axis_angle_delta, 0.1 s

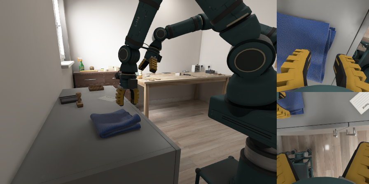R 444 364 1030, -2 39 -92, 100 7 0, 87. L 310 512 916, -1 6 -100, 11 -99 -7, 42. Camera -236 679 1107, 90 -36 -25, -37 -93 0

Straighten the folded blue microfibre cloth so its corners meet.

right position: 0.0 0.0 0.0
left position: 0.0 0.3 -3.4; gripper: 4.0
